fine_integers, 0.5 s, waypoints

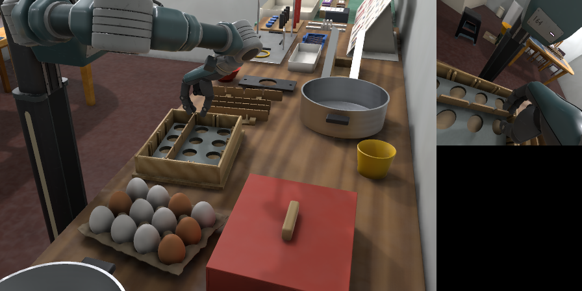R 388 -24 85, -5 1 -100, -97 24 5, 19, tips 15 30 124, 24 64 125, 6 64 125, -10 40 62, -22 40 56. Base. Camera 747 -964 566, -27 82 -50, 95 31 0
38780,-2434,8480,19187,-24402,-556,1891,1518,2980,12402,2411,6375,12515,571,6368,12528,-1011,4020,6231,-2153,3973,5585,0,0,0

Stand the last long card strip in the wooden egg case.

41390,12353,8585,10762,-29297,-288,1923,1520,2980,12405,2410,6385,12514,669,6448,12526,-1010,4021,6595,-2177,3954,5929,-8,-17,-1
